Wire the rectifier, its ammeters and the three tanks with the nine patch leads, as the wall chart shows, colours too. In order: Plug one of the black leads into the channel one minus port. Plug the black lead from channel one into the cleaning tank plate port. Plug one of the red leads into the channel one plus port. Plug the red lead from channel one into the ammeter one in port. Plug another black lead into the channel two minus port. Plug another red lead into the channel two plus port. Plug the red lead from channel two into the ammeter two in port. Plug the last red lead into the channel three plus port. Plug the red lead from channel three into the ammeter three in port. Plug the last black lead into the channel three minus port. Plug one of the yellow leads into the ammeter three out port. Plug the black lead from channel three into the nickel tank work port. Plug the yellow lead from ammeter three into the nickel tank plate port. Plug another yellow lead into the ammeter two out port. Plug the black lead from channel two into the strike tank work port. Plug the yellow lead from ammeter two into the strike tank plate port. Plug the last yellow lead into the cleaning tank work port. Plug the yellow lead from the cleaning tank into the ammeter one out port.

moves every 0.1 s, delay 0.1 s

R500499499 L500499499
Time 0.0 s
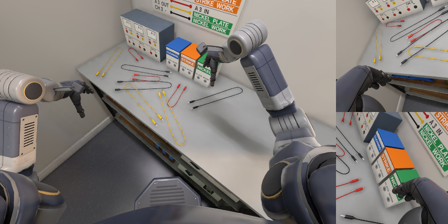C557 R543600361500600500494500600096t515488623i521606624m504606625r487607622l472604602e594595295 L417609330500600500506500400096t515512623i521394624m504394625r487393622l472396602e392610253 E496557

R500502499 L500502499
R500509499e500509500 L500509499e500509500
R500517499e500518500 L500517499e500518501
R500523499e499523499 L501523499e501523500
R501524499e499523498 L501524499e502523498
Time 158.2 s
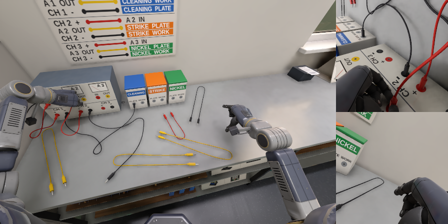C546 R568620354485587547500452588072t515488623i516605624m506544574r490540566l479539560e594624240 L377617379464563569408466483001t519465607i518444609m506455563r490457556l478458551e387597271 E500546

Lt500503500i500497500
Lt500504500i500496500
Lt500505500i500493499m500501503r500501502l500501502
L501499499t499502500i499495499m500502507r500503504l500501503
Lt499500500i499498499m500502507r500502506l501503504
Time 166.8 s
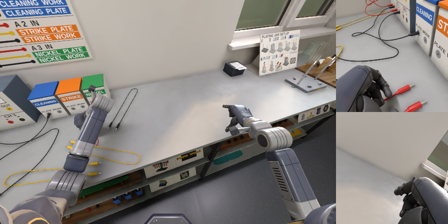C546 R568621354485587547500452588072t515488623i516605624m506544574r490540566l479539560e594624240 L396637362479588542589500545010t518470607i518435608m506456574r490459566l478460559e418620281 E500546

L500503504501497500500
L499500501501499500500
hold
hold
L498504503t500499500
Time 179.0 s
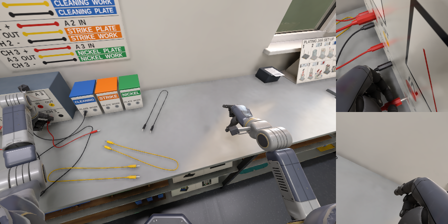C546 R568620354485587547500452588072t515488623i516605624m506544574r490540566l479539560e595624240 L343638364523586546591464521000t517464606i518443608m506455565r490458558l478459552e397603280 E500546

L499497504t503481488i504519486
L500497504t504479486i505521484m500499499
L500497503t504478485i505522483
L499497504
L499497505
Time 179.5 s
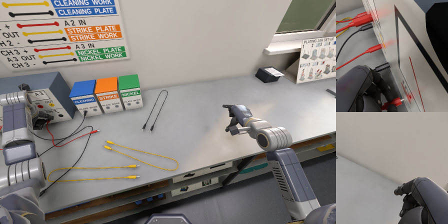C546 R568620354485587547500452588072t515488623i516605624m506544574r490540566l479539560e595624240 L343638365523586546591464521000t517464606i518443608m506455563r490457556l478458551e396602281 E500546

L499498506
L499498507
L499498507
L498498507
L498497508
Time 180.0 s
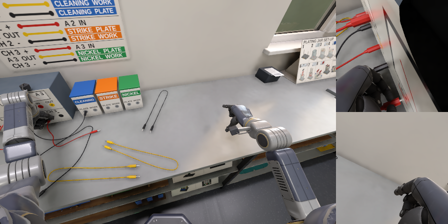C546 R568620355485587547501452588072t515488623i516605624m506544574r490540566l479539560e594624241 L342638366523586546591464521000t516463606i518443609m506455563r490457556l478458551e396601283 E500546

hold
hold
hold
hold
hold
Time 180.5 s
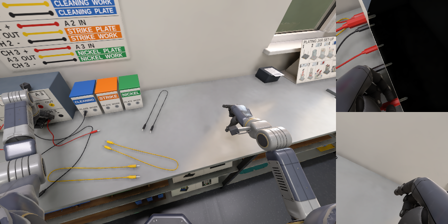C546 R568620355485587547500452588072t515488623i516605624m506544574r490540566l479539560e595624240 L342638367523586546591464521000t515463606i519443609m506455563r490457556l478458551e396600284 E500546

L500497500
L501497498502500500500
L501498496
L502498495
hold
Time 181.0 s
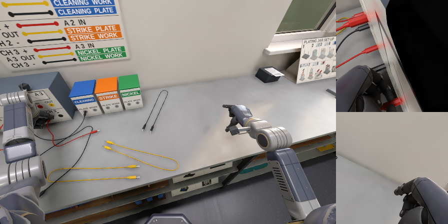C546 R568620354485587547500452588072t515488623i516605624m506544574r490540566l479539560e595624239 L342638366523585547591464520000t516463606i519443609m506455563r490457556l478458551e397602281 E500546

L501497496
hold
hold
L501498498
hold
hold
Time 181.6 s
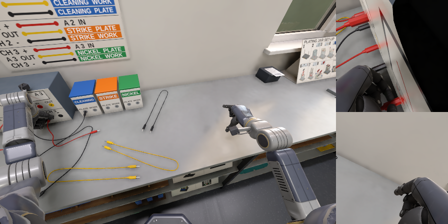C546 R568620354485587547500452588072t515488623i516605624m506544574r490540566l479539560e595624239 L343638366524585547591464520000t517463606i519444609m506455563r490457556l478458551e397602281 E500546

hold
Lt502481488i504519486
Lt501492496i502509495
Lt500501500i500499500
Lt500502500i499498500
Lt500504500i499497500
Lt500505500i499496499
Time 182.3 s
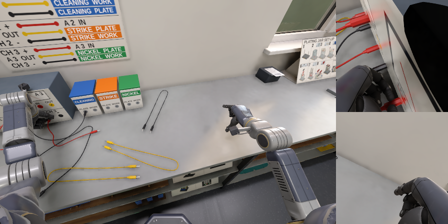C546 R568620354485587547500452588072t515488623i516605624m506544574r490540566l479539560e595624240 L342638366523585547591464520001t517464606i519442609m506455563r490457556l478458551e397602282 E500546

Lt500505500i499495499m500501504r500502503l501502502
Lt501502500i500496499m500500506r500501503l500501503
Lm500500506r500502507l501502506
Lm500500506
Li500501500m500501505r500500504l500500503
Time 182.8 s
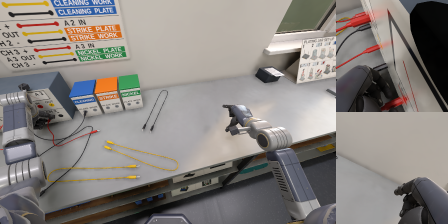C546 R568620354485587547500452588072t515488623i516605624m506544574r490540566l479539560e595624240 L342638366523585547591464520008t517469606i518436608m506455569r490459561l478460556e397602281 E500546

Li500501500m500501504r500500502l500500502
Lr500500502l500500502
Lm500500501
Lr500501501
L501499500r500501501
L502498500
hold
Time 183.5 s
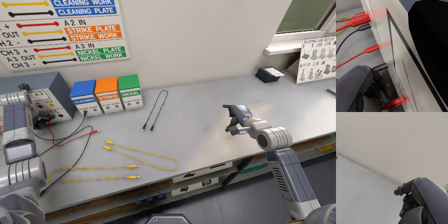C546 R568620354485587547500452588072t515488623i516605624m506544574r490540566l479539560e595624240 L343638366523585547591464520007t518469606i518437608m507456574r490460566l478461559e397602282 E500546

hold
hold
L502492490t500503500i500498499
L505484480500501501500
L509478470500507502500
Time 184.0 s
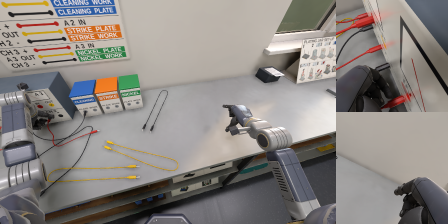C546 R568620354485587547500452588072t515488623i516605624m506544574r490540566l479539560e595624239 L343635363523585547591464520008t518470606i518436608m507456574r490460566l478461559e397603280 E500546

L514476464500514504500
L520481463501521505500
L527488467501527506500
L532495475502529507500e509522471
L534501484503530507500e511519474
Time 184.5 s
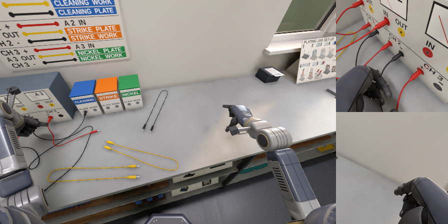C546 R568620354485587547500452588072t515488623i516605624m506544574r490540566l479539560e595624240 L354626345530587539595473486011t518471606i518435607m507456574r490460566l478461559e399615266 E500546

L535504490504530506500
L536506495505530506500
L536508500505529505500
L536509505506529504500
L535510508507528504500
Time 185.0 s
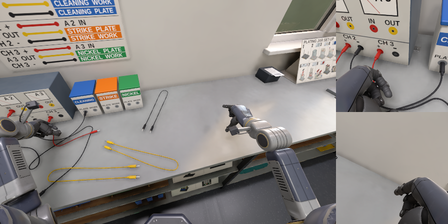C546 R568620354485587547500452588072t515488623i516605624m506544574r490540566l479539560e595624240 L374630342538588527575488435011t518471606i518435607m507456574r490460566l478461559e406625255 E500546

L534510510507526503500
L531511512506522502500
L527512512504518501500
L521511510503513501500e501501500
L514509507502507500500
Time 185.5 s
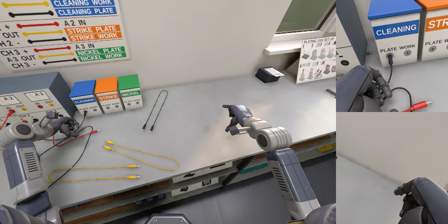C546 R568620354485587547500452588072t515488623i516605624m506544574r490540566l479539560e594624240 L391636348544588518541498409011t518471606i518435607m507456574r490460566l478461559e411628254 E500546

L507504503501503500500
L503501500
hold
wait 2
L500499499
L503501500t500498500i500501500
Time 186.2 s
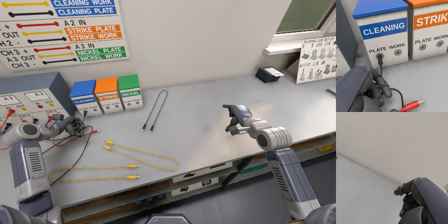C546 R568620354485587547500452588072t515488623i516605624m506544574r490540566l479539560e595624240 L394638350545588517537500407011t518471606i518435607m507456574r490460566l478461559e411628254 E500546

L508505503500499500500t500493498i500506498m500500498r500499498l500500499
L513510505500498499500t500497499i500502499m499500500r500499500l501500500
L515514506501498499500t501493497i501507497m500500498r500500498l501500498
L513514505501498500500t500503502i500498502m500500502r500500501l500500501
L510513504t500503502
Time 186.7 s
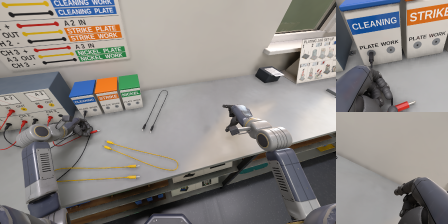C546 R568620354485587547500452588072t515488623i516605624m506544574r490540566l479539560e595624240 L400643352545587519539500408002t518465604i518440605m506456572r490460565l479461558e415630253 E500546

L507511502m500500502
L503508501
L501506500
L501503499
L501501499
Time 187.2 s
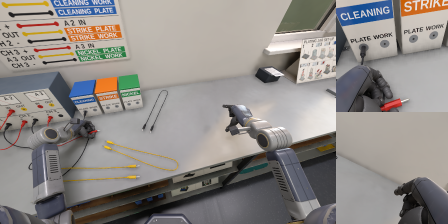C546 R568620354485587547500452588072t515488623i516605624m506544574r490540566l479539560e594624240 L402648353545587520540500408007t518469606i518437608m506456574r490459566l478461560e418632252 E500546

L500501499
Li499500500
Lt499501500
Li499499500
Lt499495500i500505500
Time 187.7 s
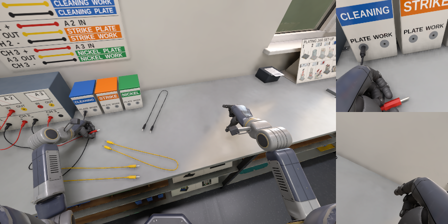C546 R568620355485587547500452588072t515488623i516605624m506544574r490540566l479539560e594624240 L402648354545587520540500408007t518469606i518437608m506456574r490459566l478461560e418632252 E500546

Lt500496500
hold
Lt500498500i501505500
Lt500503500i501505500
Lt500502500i500501500
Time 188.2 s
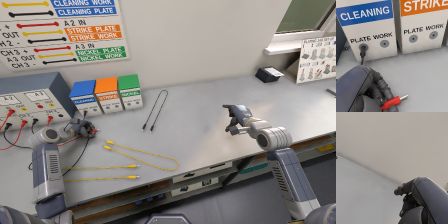C546 R568620355485587547500452588072t515488623i516605624m506544574r490540566l479539560e594624240 L402648354544587520540500408001t518466606i518442608m506456574r490459566l478461560e418632252 E500546

Lt500498499i500503498m500500499r500500499l501500499
Lt500494498i501504497m500500497r500500497l501500497
Lt500493497i501506497
Lt500494498m500500497r500500497
Lm500500497r500500497l500500498
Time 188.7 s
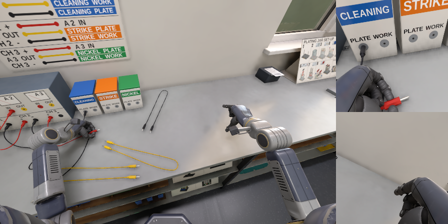C546 R568620354485587547500452588072t515488623i516605624m506544574r490540566l479539560e594624240 L402648353545587520540500408000t518465605i519444607m506456571r490459563l479461557e418632252 E500546

Lm500500497l500500498
Lm500500497r500500497l501500498
L500497499m500500497r500500497l501499498
L500492499
L497485500i501505498m500500497r500499497l500500498
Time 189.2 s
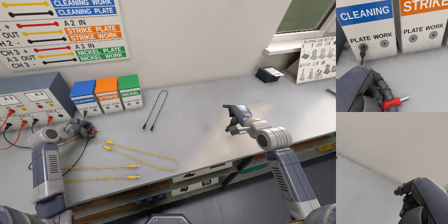C546 R568620354485587547500452588072t515488623i516605624m506544574r490540566l479539560e595624240 L402648353545587519540500408000t518465606i519444607m507456567r491460559l479460554e418632252 E500546

L494481500t500497499i500503499m500500497l500500498
L489478498500498500500t500498499m500499498r499499499l499499499
L482477496500496500500m500500501r499499501l500499500
L475478490500492500500l500500501
L470480483499485500500m500500502
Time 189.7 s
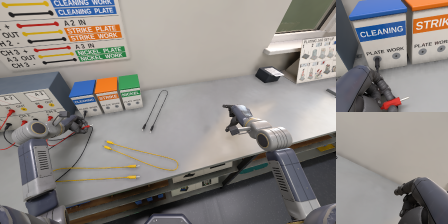C546 R568620354485587547500452588072t515488623i516605624m506544574r490540566l479539560e595624240 L396637352544587521544500410001t517465606i518444608m507456565r490458558l478459552e413629255 E500546

L468481480499479500500e497500492
L467482479499475500500i501503498r500500501
L467482481499473500500t501497499i501504498
L467483483499472500500i501505497m500500499r500500499
L467484486499472500500t501496498m500500498r500499498l500499499
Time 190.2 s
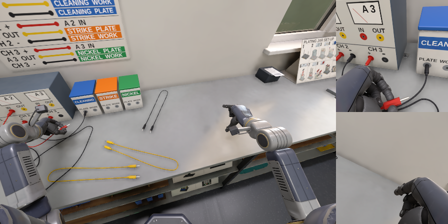C546 R568620354485587547500452588072t515488623i516605624m506544574r490540566l479539560e595624240 L377627343531588537579499438001t518465606i519444608m507456566r490458559l478460553e412629252 E500546

L467484490499472500500t501495498i501506497
L467485495499472500500t500494498i501506497m500499498r500499498l500499498
L466486500499472500500
L467489507499472499500e482482521
L469492516499473499500m500500499
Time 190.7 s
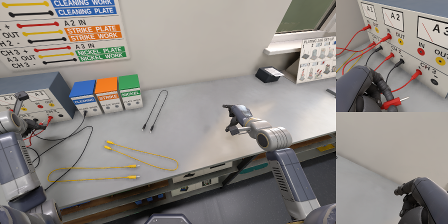C546 R568620354485587547500452588072t515488623i516605624m506544574r490540566l479539560e595624240 L357619340508588546599497488001t517465606i519444608m507455563r490457556l478458551e407625258 E500546

L474495523499476500500
L481498528499480500500
L486500528500484500500
L491501524500488501500
L495501519500493501500
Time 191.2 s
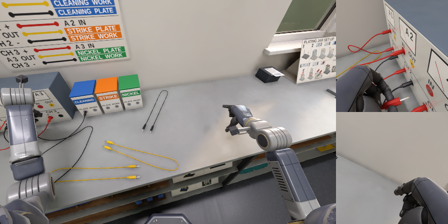C546 R568621354485587547500452588072t515488623i516605624m506544574r490540566l479539560e594624240 L344618354491589545596496527001t517465606i519444608m507455563r490457556l478458551e401613274 E500546

L497501514
L498500508t501497498i501504497
L499499503t501498499i501502498m500500501l501500501
Lm500501502r500501501
Lm500501503r500501502l501501502
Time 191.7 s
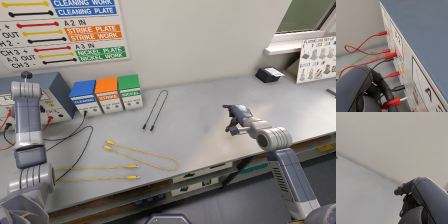C546 R568620354485587547500452588072t515488623i516605624m506544574r490540566l479539560e595624240 L343618360489589544595497531001t518466606i519444607m507455563r490457556l478458551e401608280 E500546

Li500503499r500501502
hold
hold
hold
hold
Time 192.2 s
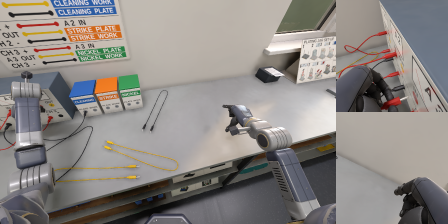C546 R568620354485587547500452588072t515488623i516605624m506544574r490540566l479539560e595624240 L343618360489589544595497531001t518466606i519443608m507456566r490458559l479459553e401608280 E500546

hold
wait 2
L501500502496501498500
L501501505493502498500
L500499505495502499500
L500499503
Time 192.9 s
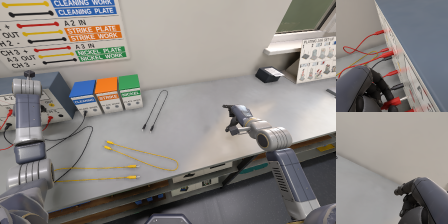C546 R568620354485587547500452588072t515488623i516605624m506544574r490540566l479539560e595624240 L343619361492592539596497529001t518466606i519443608m507456566r490458559l479459553e400605282 E500546

L500499502
L500499502
L499499502
hold
L500499500
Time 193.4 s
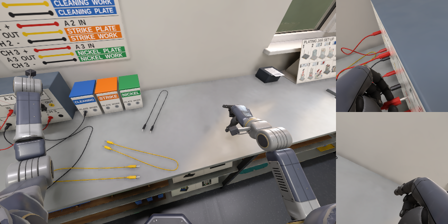C546 R568620354485587547500452588072t515488623i516605624m506544574r490540566l479539560e595624240 L343619363492592538596497529001t518466606i518443608m507456566r490458559l479459553e400604284 E500546

hold
hold
L501499500i501504498m500500502r500500501l500500501
L500499502501499500500t501493497i502507496m500500501
L500498502t501490495i502511494m500500499r500500499l500499500
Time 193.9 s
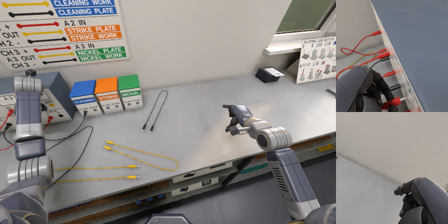C546 R568620354485587547500452588072t515488623i516605624m506544574r490540566l479539560e595624240 L343619363492592538596496529001t518466606i519443608m507456567r490458559l479459553e400603284 E500546

L500498502t502488494i502511493r500499498l500499498
L500499503t502487493i502513492m500500497
L500499503t502485492i503515491m500499498r500499498
L500499504t503483491i504517489m500499498l500500499
L500498505t504481489i504518487
